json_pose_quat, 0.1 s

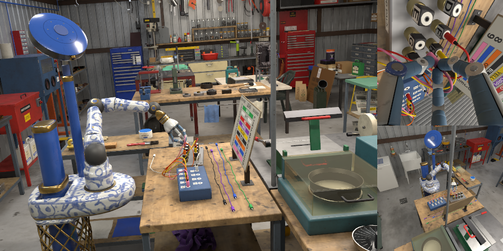R 510 255 1054, 63 -19 -75, 72 -23 66, 8, tips 0 -19 146, 8 0 143, -9 0 143. Base. Camera 471 -1662 1685, 3 96 -27, 100 -6 -7
{"arm": {"position": [0.510, 0.255, 1.054], "rotation": [0.280, 0.756, 0.553, 0.211], "gripper": 0.008, "thumb": [0.000, -0.019, 0.146], "index": [0.008, 0.000, 0.143], "middle": [-0.009, 0.000, 0.143]}, "base": [0.000, 0.000, 0.000]}

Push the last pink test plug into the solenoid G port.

{"arm": {"position": [0.510, 0.254, 1.050], "rotation": [0.280, 0.756, 0.553, 0.212], "thumb": [0.000, -0.018, 0.146], "index": [-0.009, -0.003, 0.133], "middle": [0.008, -0.002, 0.133]}}
